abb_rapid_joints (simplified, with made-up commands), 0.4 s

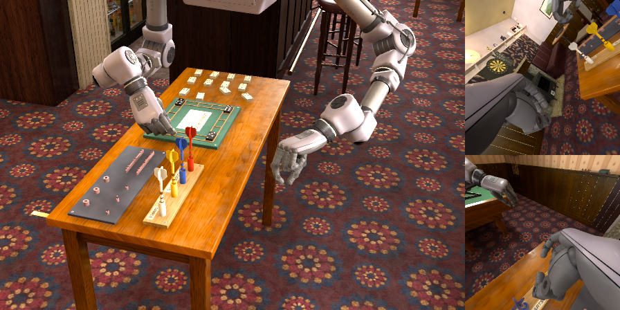R joints -15 5 117 -137 90 164, 276 -56 234, -42 35 -84, 80 58 -16, 17, tips 15 24 108, 23 68 109, 5 44 74, -11 40 66, -27 38 59. L joints -34 46 104 -76 25 83, 350 301 213, 43 -6 -90, -55 78 -31, 12, tips 15 -33 124, 22 -61 125, 5 -60 125, -11 -40 66, -27 -38 59. Torso joints 657. Base. Camera 1405 571 940, -79 -31 -52, -38 93 2
T_ROB_R: MoveAbsJ [-14.6,5.2,117.5,-136.7,89.9,164.3], v10, fine, tool0;
T_ROB_R: g_MoveTo 16.6;
T_ROB_R: Set_thumb [15.2,24.3,108.5];
T_ROB_R: Set_index [22.8,68.2,109.5];
T_ROB_R: Set_middle [5.0,43.7,74.1];
T_ROB_R: Set_ring [-11.3,40.3,65.7];
T_ROB_R: Set_little [-27.1,37.8,59.4];
T_ROB_L: MoveAbsJ [-33.7,45.6,104.2,-76.4,25.3,83.4], v10, fine, tool0;
T_ROB_L: g_MoveTo 12.3;
T_ROB_L: Set_thumb [14.9,-33.4,124.1];
T_ROB_L: Set_index [21.7,-60.8,125.5];
T_ROB_L: Set_middle [5.0,-60.5,125.2];
T_ROB_L: Set_ring [-11.3,-40.1,65.8];
T_ROB_L: Set_little [-27.1,-37.6,59.2];
Set_torso [656.7];
Set_base [0.0,0.0,0.0];

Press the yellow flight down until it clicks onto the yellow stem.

T_ROB_R: MoveAbsJ [-13.5,5.5,119.9,-136.2,92.7,166.8], v50, fine, tool0;
T_ROB_R: g_MoveTo 16.8;
T_ROB_R: Set_thumb [14.9,24.6,108.8];
T_ROB_R: Set_index [22.8,68.1,109.7];
T_ROB_R: Set_middle [5.0,43.7,74.2];
T_ROB_R: Set_ring [-11.5,40.3,65.8];
T_ROB_R: Set_little [-27.1,37.7,59.5];
T_ROB_L: MoveAbsJ [-33.8,45.7,104.2,-76.4,25.2,83.5], v10, fine, tool0;
T_ROB_L: g_MoveTo 12.4;
T_ROB_L: Set_thumb [15.0,-33.2,124.1];
T_ROB_L: Set_index [21.3,-60.0,125.5];
T_ROB_L: Set_ring [-11.5,-40.1,65.9];
T_ROB_L: Set_little [-27.4,-38.0,59.5];
Set_base [0.0,-0.1,0.0];
